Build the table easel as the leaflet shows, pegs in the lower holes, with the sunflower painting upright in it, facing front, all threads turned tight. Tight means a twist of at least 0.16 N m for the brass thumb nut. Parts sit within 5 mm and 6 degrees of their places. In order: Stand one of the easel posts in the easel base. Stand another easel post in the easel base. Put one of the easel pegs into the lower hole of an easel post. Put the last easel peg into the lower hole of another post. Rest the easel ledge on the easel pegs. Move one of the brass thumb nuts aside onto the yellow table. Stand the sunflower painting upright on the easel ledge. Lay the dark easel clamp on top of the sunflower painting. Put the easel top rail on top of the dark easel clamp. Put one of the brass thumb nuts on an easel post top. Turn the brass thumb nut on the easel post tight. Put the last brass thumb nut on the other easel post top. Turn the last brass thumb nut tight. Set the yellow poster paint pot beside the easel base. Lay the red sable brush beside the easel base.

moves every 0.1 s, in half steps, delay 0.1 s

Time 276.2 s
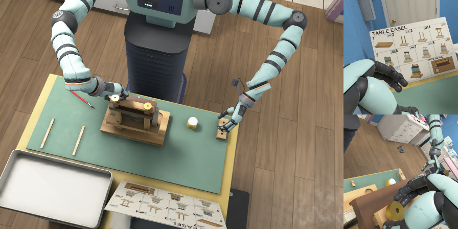C566 R471751370501600499596500527026t513520605i520560605m505558606e427725429 L572776360439579494506513599034t512484604i520438605m506437605e638725447

R497498505500540502500t500505500i500495500m500495500
R495498505500580502500t500504499i500498500m500498499
R495496505500596500500t502514496i499494498m500494497
R496496503500598498500t503522492i498490496m499489494
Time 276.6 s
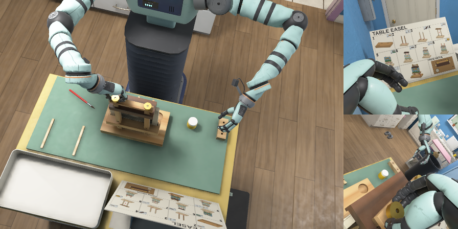C566 R470751371499600500598501479022t512522604i520557605m505557606e415730434 L572776360439579494507513599034t512484604i520438605m506437605e638725447

R498496502498598498500t503519494i498490497m499488495
R500496502498598498500t503520493i498489497m499487495
R498496502500598498500t503520493i499488497m500487495e479470516
R498496502500596498500t502520493i499489497m500488496
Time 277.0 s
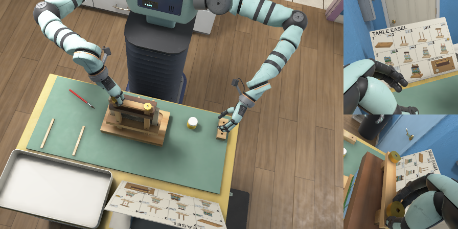C566 R471751370499600501550501414020t513524604i520556605m505556605e407725440 L572776361439579494507513599034t512484604i520438605m506437605e638725447

R498496502498596498500t502519494i499490497m500489496
R498496502498596498500t501517495i498491498m500490497
R496496503500598500500t501515495i498492498m500491496
R496496503500598500500t501514496i498493498m500492497
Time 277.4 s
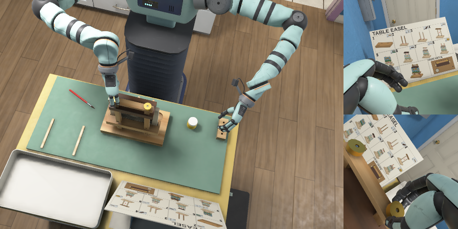C566 R471751370500600500489500401020t513523604i520556605m505556605e412713437 L572776361439579494506513599034t512484604i520438605m506437605e638725447

R496496503500596500500t501513496i499493498
R498496502500596500500t501512497i499494499m500493498e586434479
R496496503500596502500
R496496503498586502500t500508498i499496499m500496498
